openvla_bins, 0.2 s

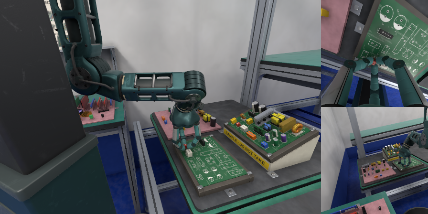R 88 135 538, 9 92 38, 19 36 -91, 9, tips 0 -12 152, 11 6 152, -11 6 152. Base. Camera 334, -6 -91 -40

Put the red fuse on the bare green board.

128 130 129 128 128 128 0 128 128 128 128 128 128 128 128 128 128 128 128
